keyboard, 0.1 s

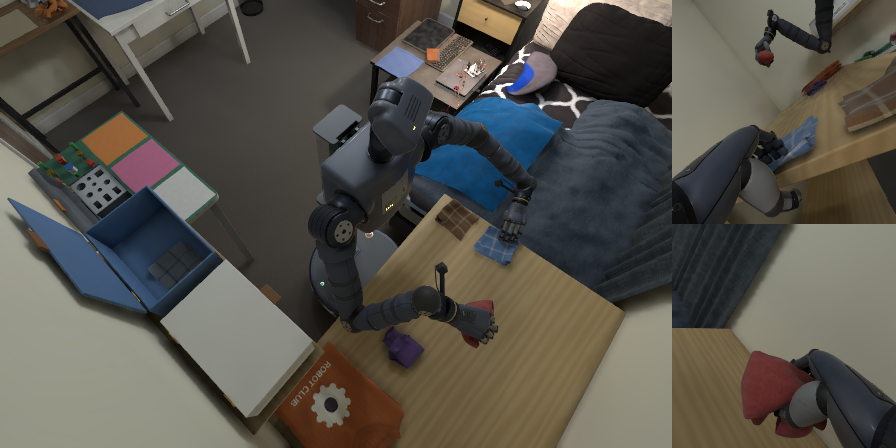R 363 1019 182, 36 93 -11, 89 -38 -26, 18, tips 14 31 125, 21 65 125, 4 64 125, -13 59 122, -28 61 110. L 633 1335 596, -24 81 -53, 34 58 74, 51, tips 15 -14 124, 21 -80 125, 4 -81 125, -13 -80 122, -27 -82 110. Base. Camera 1310, -3 90 44, 100 3 0

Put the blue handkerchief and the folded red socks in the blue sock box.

R> x3 L> d2 w2 x8 thumb 0 -4 0 index 0 2 0 ring 0 2 0 little 0 3 0
